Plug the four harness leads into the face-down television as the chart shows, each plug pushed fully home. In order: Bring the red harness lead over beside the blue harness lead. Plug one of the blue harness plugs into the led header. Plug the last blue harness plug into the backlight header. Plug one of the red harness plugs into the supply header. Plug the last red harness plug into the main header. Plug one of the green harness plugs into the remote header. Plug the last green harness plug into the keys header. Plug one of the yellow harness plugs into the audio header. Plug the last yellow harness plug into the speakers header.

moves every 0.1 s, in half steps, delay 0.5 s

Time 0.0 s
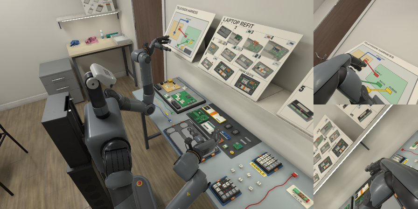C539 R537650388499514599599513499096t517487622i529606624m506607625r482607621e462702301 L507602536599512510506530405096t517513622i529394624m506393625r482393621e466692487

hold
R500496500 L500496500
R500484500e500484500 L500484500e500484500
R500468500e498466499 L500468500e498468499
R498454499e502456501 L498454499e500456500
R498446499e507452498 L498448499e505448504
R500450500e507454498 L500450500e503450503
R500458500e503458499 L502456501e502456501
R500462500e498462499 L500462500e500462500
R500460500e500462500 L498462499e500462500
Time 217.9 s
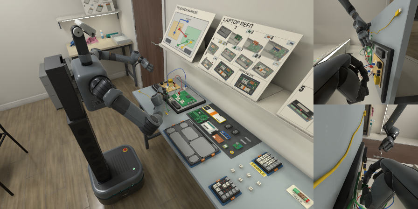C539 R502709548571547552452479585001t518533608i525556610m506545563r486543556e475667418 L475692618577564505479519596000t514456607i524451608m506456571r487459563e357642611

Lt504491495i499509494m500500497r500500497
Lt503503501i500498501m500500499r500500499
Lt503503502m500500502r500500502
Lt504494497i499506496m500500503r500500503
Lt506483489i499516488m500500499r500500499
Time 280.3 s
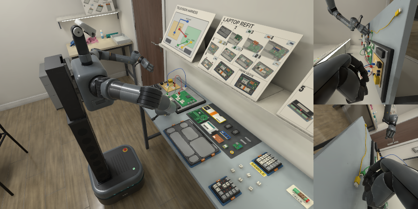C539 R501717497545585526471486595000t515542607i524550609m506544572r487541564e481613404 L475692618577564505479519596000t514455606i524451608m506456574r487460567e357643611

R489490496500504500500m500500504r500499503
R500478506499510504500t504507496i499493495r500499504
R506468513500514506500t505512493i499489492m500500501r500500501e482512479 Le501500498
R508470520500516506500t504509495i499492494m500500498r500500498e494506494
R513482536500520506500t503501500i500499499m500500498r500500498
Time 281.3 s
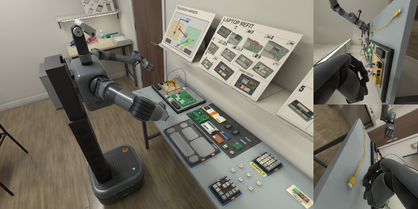C539 R493713495543588521482486597000t514545606i524549608m506544571r487541563e473618394 L475692618577564505479519596000t514455606i524451608m506456574r487460567e357643611

R493508502t503497501i500502501m500500501r500500501
R487504500m500500503r500500503
R485496501t504509496i499493495r500500502
R487488502t505516491i499486490m500500499r500500499
R492472499t504511494i499490493m500500497r500500497
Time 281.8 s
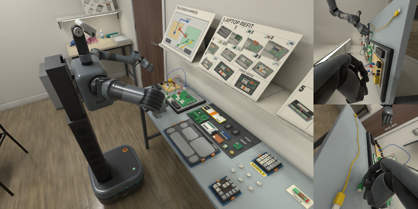C539 R496716505540591511498489599000t514545606i524548608m506544571r487541563e483618407 L475692618577564505479519596000t514455606i524451608m506456574r487460567e357643611

R498454495t503498501i500502501m500500498r500500498
R501450490m500500501r500500501
R504456489t504499501i500501500m500500503r500500503
R505472491t505513492i499487491m500500501r500500501
R503488497t505514492m500500498r500500498
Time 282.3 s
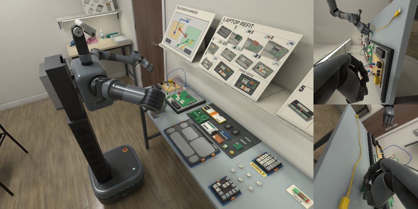C539 R493716505541591511499489599000t514545606i524549608m506544572r487541564e484618408 L475692618577564504479519596000t514455606i524451608m506456574r487460567e357643611

Rt503507497i499493496m500500497
Rt503498502i500502501m500500499r500500499
Rm500500502r500500502
Rm500500504r500500503
Rt503507496i499493495m500500502r500500502
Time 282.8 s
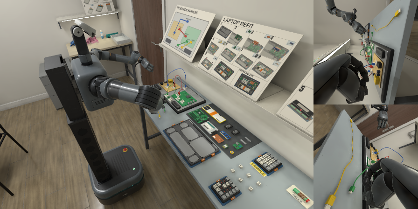C539 R494704503541591511499489599000t515544606i524549608m506544572r487541564e479610402 L475692618577564504479519596000t514455606i524451608m506456574r487460567e357643611

R501502498t503507496m500500499r500500499
hold
Rt504505497i500495497m500500498
Rr500500499
Rt504506497i500494496m500500499
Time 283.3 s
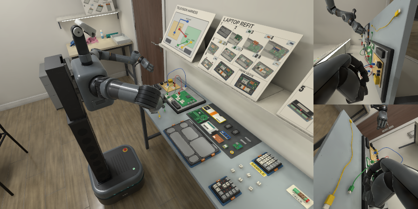C539 R494704503541591511499489599000t515543608i524551609m506544572r487541564e479610402 L475692618577564505479519596000t514455606i524451608m506456574r487460567e357643611

Rt504507497i500493496
Rm500500499r500500499
Rt504505498i500495497
Rt503501499i500499499m500500501r500500501
Rm500500502r500500502
Rt503505497i499495496
Rt505514492i499487491m500500499r500500499
Rt505515491i499486490m500500497r500501498
Rt504507497i499493496r500500497
Rt503497502i500502502m500500501r500500501
Ri500502501m500500503r500499503
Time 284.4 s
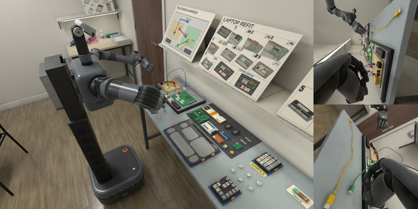C539 R494705503541591511499489599000t515543607i524550609m506544571r487541563e479610402 L475692618577564505479519596000t514455606i524451608m506456574r487460567e357643611

Rm500500504r500500504
Rt504507496i500493495m500500502r500500502
Rt504511494i499490493m500500499r500500499
Rt504512493i499489493m500500497r500500497
Rt504506497i500494496
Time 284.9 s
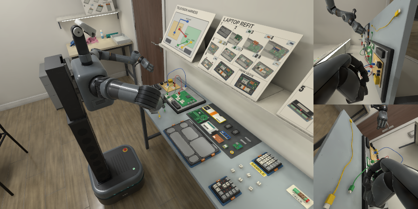C539 R494705503541591511499489599000t514543607i524550609m506544570r487541562e479610402 L475692618577564505479519596000t514455606i524451608m506456574r487460567e357643611

Rt503498501i500502501m500501500r500500499
Rm500500503r500500502
Rt504509495i499491494m500500502
Rt505516490i499485489m500500499r500500499
Rt504512493i499489492m500500497r500500497
Rt503500500i500499500r500500498
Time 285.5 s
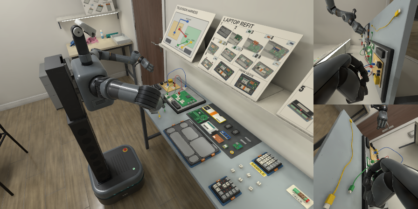C539 R494705503541591511499489599000t514544607i524549608m506544570r487541562e479610402 L475692618577564505479519596000t514455606i524451608m506456574r487460567e357643611

Rt503497502i500502501m500500501r500500501
Rt504503499i500497498m500500503r500500503
Rt504511494i499490493m500500501r500500501
Rt504513493i499489492m500500498r500501499
Rt504505498i500495497r500501498
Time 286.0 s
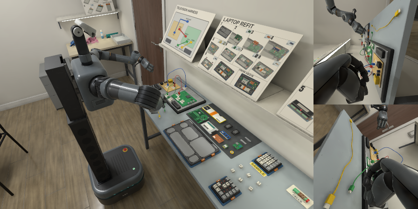C539 R494705503541591511499489599000t514545606i524548608m506544570r487541561e479610402 L475692618577564505479519596000t514455606i524451608m506456574r487460567e357643611

Rt503498501i500502501m500500501r500500501
Rm500500503r500499502
Rt504505498i500495497
Rt505515491i499486490m500500499r500500499
Rt504513493i499488492m500500497r500500497
Rt503500500i500501500r500501498
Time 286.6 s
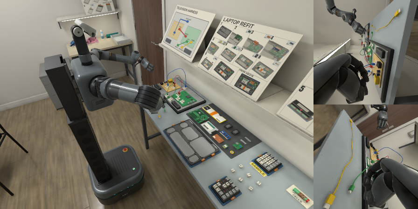C539 R494705503541591511499489599000t514545606i524549608m506544569r487541562e479610402 L475692618577564505479519596000t514455606i524451608m506456574r487460567e357643611

Rt503497502i500502501m500500501r500500501
Rt503498501m500500503r500500503
Rt505513492i499487491m500500501r500500501
Ri499487491m500500498r500500499
Rt503508496i499493495r500500497
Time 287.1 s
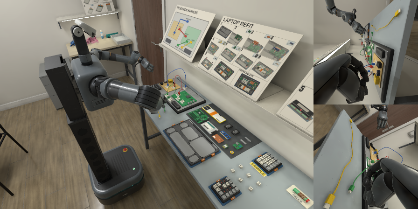C539 R494705503541591511499489599000t514545606i524548608m506544570r487541562e479610402 L475692618577564505479519596000t514455606i524451608m506456574r487460567e357643611

Rt503498501i500502501m500500499r500500499
Rt503499501i500501500m500500502r500500502
Rt504507496i499493495
Rt505515491i499486490m500500499r500500499
Rt505513493i499488492m500500497
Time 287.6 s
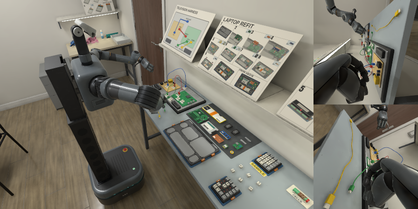C539 R494705503541591511499489599000t514545606i524548608m506544570r487541563e479610402 L475692618577564505479519596000t514455606i524451608m506456574r487460567e357643611

Rt504503499i500497498
Rt503497502i500502501m500500502r500500501
Rm500500504r500500503
Rt504510495i499491494m500500503r500500502
Rt505515491i499487490m500500499r500500499
Rt504507497i500493496m500500497r500500497
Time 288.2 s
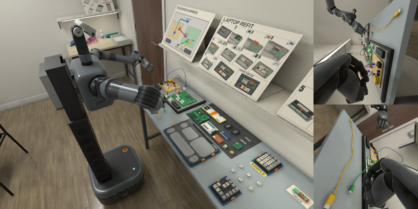C539 R494705503541591511499489599000t514545606i524548608m506544569r487541562e479610402 L475692618577564505479519596000t514455606i524451608m506456574r487460567e357643611

Rt503497501i500502501m500500499r500500499
Rm500500502r500500502
Rt504503499i500497498m500500504r500500503
Rt505517490i499485489m500501500r500500501
Rt505516490m500500497r500500497
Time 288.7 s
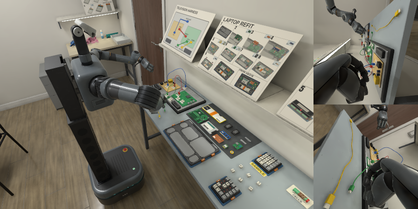C539 R494705503541591511499489599000t514545606i524549608m506544571r487541563e479610402 L475692618577564505479519596000t514455606i524451608m506456574r487460567e357643611

Rt503501499i500498499r500500497
Rt503497502i500502501m500499500r500500501
Rt504499501i500501500m500500503r500500503
Rt505512494i499489493m500500501r500500501
Rt505514492i499487491m500501498r500500498
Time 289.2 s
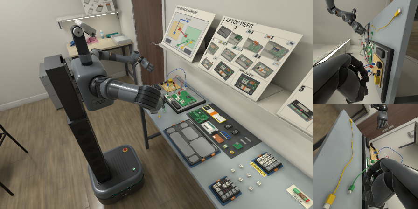C539 R494705503541591511499489599000t515544607i524549608m506544572r487541564e479610402 L475692618577564505479519596000t514455606i524451608m506456574r487460567e357643611

Rt503506497i499494496m500500497
Rt503498501i500502501m500500501r500500501
Rm500500503
Rt504504498i500496497m500500503r500500503
Rt504513493i499488492m500500499r500500499
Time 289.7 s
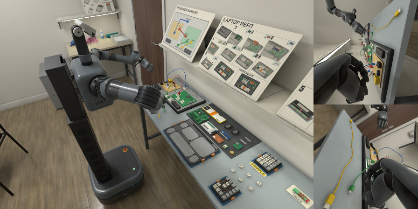C539 R494705503541591511499489599000t515544607i524549608m506544571r487541563e479610402 L475692618577564505479519596000t514455606i524451608m506456574r487460567e357643611

Ri499488492m500500497r500500498
Rt503503499i500496498
Rt503497501i500502501m500500501r500500501
Rm500500503r500500502
Rt504505498i500496497m500500504r500500503
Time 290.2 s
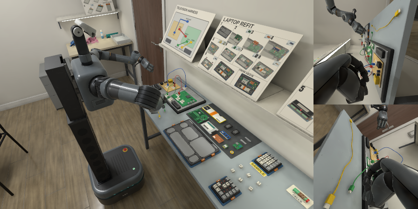C539 R494705503541591511499489599000t515543607i524550609m506544572r487541564e479610402 L475692618577564505479519596000t514455606i524451608m506456574r487460567e357643611

Rt505516490i499485489m500500499r500500499
Rt505515491i499486490m500500497r500500497
Rt503503499i500497498
Rt503497502i500502501m500500501r500500501
Ri500502501m500500503r500500503
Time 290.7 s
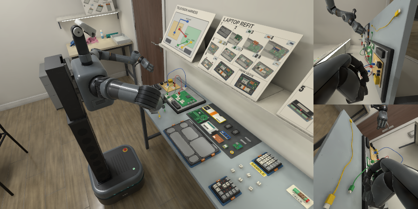C539 R494705503541591511499489599000t515542607i524551609m506544572r487541564e479610402 L475692618577564505479519596000t514455606i524451608m506456574r487460567e357643611

Rt504508496i499492495m500500502r500500502
Rt505514492i499487491m500500499r500500499
Rt504510494i499491493m500500497r500500497
Rt503498501i500501501m500500499r500500499
Ri500502501m500500502r500500502
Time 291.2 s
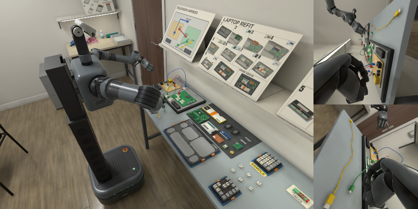C539 R494705503541591511499489599000t515543607i524550609m506544571r487541563e479610402 L475692618577564505479519596000t514455606i524451608m506456574r487460567e357643611

Rt504507497i499493496
Rt504513492i499488491m500500499r500500499
Rt503510495i499491494m500500497
Rt503498501i500501501m500500499r500500499
Ri500502501m500500502r500500502
Rt503500500i500500499m500500504r500500503
Rt504512493i499490492m500500501r500500501
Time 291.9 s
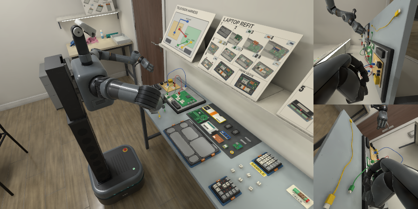C539 R494705503541591511499489599000t515543607i524549609m506544572r487541564e479610402 L475692618577564505479519596000t514455606i524451608m506456574r487460567e357643611

Rt505516491i499486490m500500498r500500498
Rt505515491i499486490m500500497r500500497
Rt504502500i500498499m500500497r500500497
Rt503497502i500502502m500500501r500500501
Ri500502501m500500503r500500503
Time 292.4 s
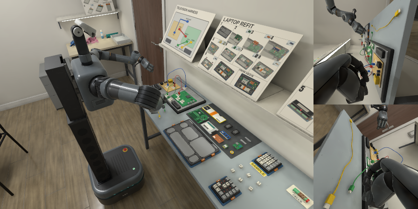C539 R494705503541591511499489599000t515542608i524551609m506544573r487541565e479610402 L475692618577564505479519596000t514455606i524451608m506456574r487460567e357643611

Rt504506497i500494496r500500502
Rt504510494i499490493m500500499r500501500
Ri499491494r500500498
Rt503504498i500496497m500500498r500500498
Rt503502499i500498498r500500499
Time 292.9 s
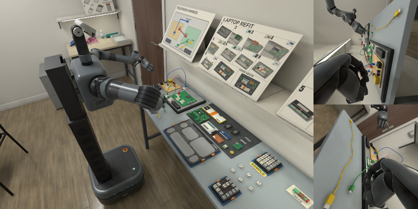C539 R494705503541591511499489599000t515543608i524551609m506544570r487540562e479610402 L475692618577564505479519596000t514455606i524451608m506456574r487460567e357643611

Rt504506497i500494496
Rt505513493i499488492m500500499
Rt505514492i499487491m500500498r500500498
Rt503503499i500497499r500500499
Rt503497501i500502501m500500502r500500501
Rm500500504r500500504
Rt504505498i500495497m500500504
Rt506517490i499485489m500500499r500500499
Rt505515491i499487490m500500497r500500497
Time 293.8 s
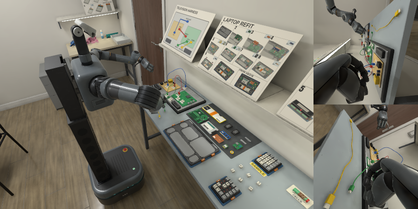C539 R494705503541591511499489599000t514545606i524548608m506544569r487541561e479610402 L475692618577564505479519596000t514455606i524451608m506456574r487460567e357643611

Rt503500500i500499500
Rt503497502i500502501m500500501r500500501
Rt503499501i500501500m500500503r500500503
Rt504510494i499491493m500500502r500500502
Rt505513492i499488491m500500499r500500499
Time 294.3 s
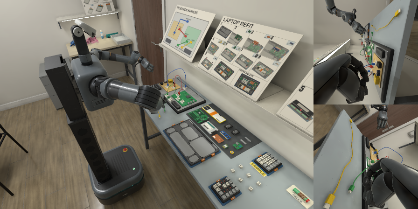C539 R494705503541591511499489599000t514545606i524548608m506544571r487541563e479610402 L475692618577564505479519596000t514455606i524451608m506456574r487460567e357643611

Rt505513492i499488491m500500497r500500497
Rt504506497i499494496
Rt504503499i500496498
Rt504504499
Rt504506498i499494497r500500501
Rt504502499i500498499m500500501
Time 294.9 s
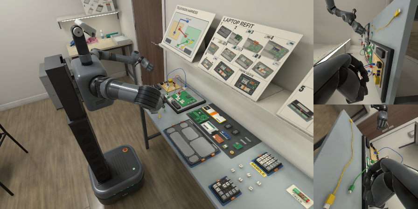C539 R494705503541591511499489599000t514545606i524549608m506544571r487541563e479610402 L475692618577564505479519596000t514455606i524451608m506456574r487460567e357643611

Rt503498501i500501501m500500503r500500503
Ri500501500m500500504r500500503
Rt504505497i500495496
Rt504512493i499489492m500500499r500500499
Rt504514492i499488491m500500497r500500497
Rt504510495i499491494m500500497
Rt503500500i500500501
Rt503498501i500501501m500500501r500500502
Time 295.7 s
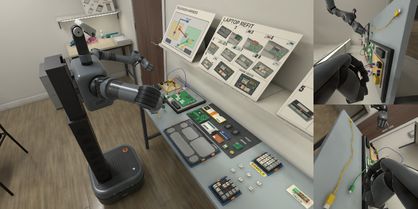C539 R494705503541591511499489599000t515542607i524550609m506543573r487541564e479610402 L475692618577564505479519596000t514455606i524451608m506456574r487460567e357643611

Rt504500500i500499499m500500503r500500503
Rt504510495i499491494m500500502r500500501
Rt505513492i499488491m500500499r500500499
Rt504509495i500492494m500500497r500500497
Rt503498501i500502501m500500499r500500499
Rt504502500i500498499m500500501r500500501
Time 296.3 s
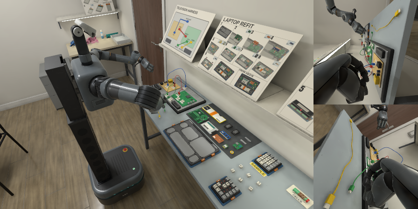C539 R494705503541591511499489599000t514543607i524550609m506543570r487541562e479610402 L475692618577564505479519596000t514455606i524451608m506456574r487460567e357643611

Rt504510495i499491494m500500501r500500501
Rt505513492i499488491m500500499r500500499
Rt503504498i500496497
Rt503498501i500502501m500500501r500500501
Rt504500500i500499499m500500503r500500503
Rt505512493i499489492m500500501r500500501
Rt505516490i499485489m500500498r500501498
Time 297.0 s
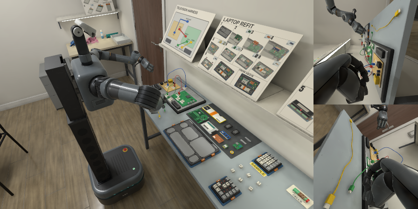C539 R494705503541591511499489599000t515544607i524550609m506543571r487541563e479610402 L475692618577564505479519596000t514455606i524451608m506456574r487460567e357643611

Rt504511494i499490493m500500497r500500497
Rt503497502i500502501r500500499
Rm500500502r500499502
Rt504502499i500497498m500500503r500500503
Rt506516490i499485489m500500501r500500501
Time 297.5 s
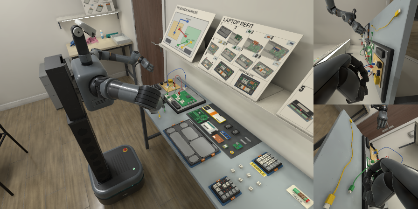C539 R494705503541591511499489599000t514546606i524548607m506543571r487541563e479610402 L475692618577564505479519596000t514455606i524451608m506456574r487460567e357643611

Rm500500498r500501498
Rt504506498i500495497m500500497r500500497
Rt503497502i500503501m500501500r500500499
Ri500502501m500500503r500499503
Rt504504498i500495497
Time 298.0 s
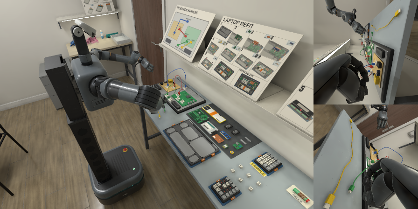C539 R494705503541591511499489599000t515543607i524550608m506543571r487541564e479610402 L475692618577564505479519596000t514455606i524451608m506456574r487460567e357643611

Rt505515491i499485490m500500501r500500501
Rt505513492i499487491m500500497r500501498
Rt503499501i500501501m500500498
Rt503497502m500500501r500500501
Ri500502501m500500503r500499503
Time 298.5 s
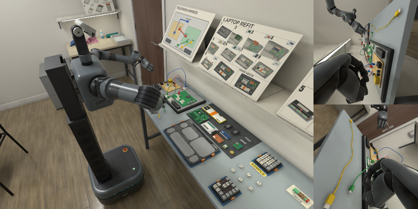C539 R494705503541591511499489599000t515543607i524550609m506543572r487540564e479610402 L475692618577564505479519596000t514455606i524451608m506456574r487460567e357643611

Rt504506497i500495496r500499502
Rt504511494i499491493m500500499r500500499
Rt504508496i500492495m500500498
Rt504505497i500494497m500500498r500501498
Rt504502499i500498499
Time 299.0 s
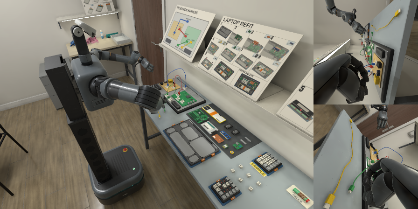C539 R494705503541591511499489599000t515542608i524550609m506543571r487541563e479610402 L475692618577564505479519596000t514455606i524451608m506456574r487460567e357643611

Rt503501500i500499499m500500501r500500501
Rt504504499i500496498
Rt504508496i500492495m500501500r500499500
Rt503506497i499494496m500500499r500500499
Rt503500500i500500499m500500499
Rt503499500i500501500m500500502r500500502
Rt504505497i500495497
Rt505515491i499486490m500500499r500500499
Rt505515491i499486490m500500497r500500497
R502504501t504506497i500494496m500500497
R505516504t503497501i500502501m500500501r500500501
R510530508t503497502m500500503r500500503e517516519
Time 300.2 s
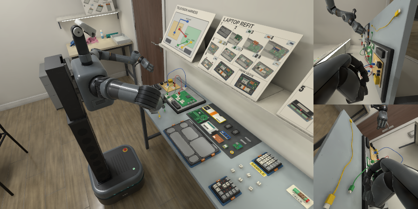C539 R494705503541591511499489599000t515543607i524551609m506544571r487540564e479610402 L475692618577564505479519596000t514455606i524451608m506456574r487460567e357643611

R514544509t505511494i499490493m500500502r500500502e520528522
R514546509t506518489i499484488m500500498r500501498e518532521
R507536505t504511494i499490493m500500497r500500497e512526515
R502524501t503497501i500502501m500500499r500500499e506518506
R500514500m500500502r500500502
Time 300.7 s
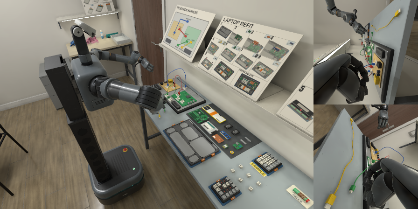C539 R495707503541591511499489599000t515543607i524550609m506544570r487540563e480611403 L475692618577564505479519596000t514455606i524451608m506456574r487460567e357643611

R500506500t504506497i499494496m500500503r500500503
Rt507522486i499481485m500500499r500500499
Rt507521487i499482486m500500497r500500497
Rt504500500i500499500
Rt503492504i500507504m500500501r500500501
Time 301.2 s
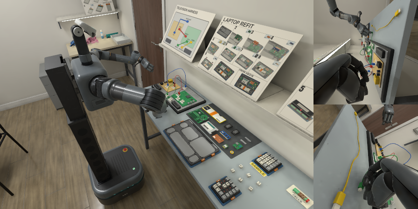C539 R497717505541591511499489599000t514543607i524550608m506544569r487541562e484618407 L475692618577564505479519596000t514455606i524451608m506456574r487460567e357643611

Rm500500503r500500503
Ri500505503m500500504r500500504
R500502500m500500504
Rr500500502
Rm500500502
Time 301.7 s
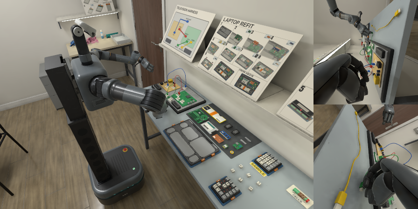C539 R497717505541591511499489599000t513548604i524544605m506544568r487541561e484619408 L475692618577564504479519596000t514455606i524451608m506456574r487460567e357643611

Rt504496503r500499501
hold
Rr500500501
hold
hold
hold
